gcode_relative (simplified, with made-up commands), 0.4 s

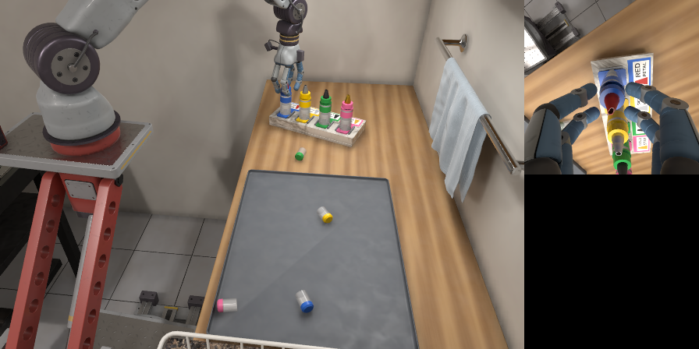R 679 -419 135, -1 1 -100, 91 -42 -1, 35, tips 18 -26 146, 18 26 146, -18 25 147, -18 -25 147. Base. Camera -582 -596 739, 78 17 -60, 20 -98 -1

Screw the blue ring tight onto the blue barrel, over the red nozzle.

G91 G1 X4.8 Y0.0 Z0.2 A-0.2 B-0.2 C49.9 S35.5
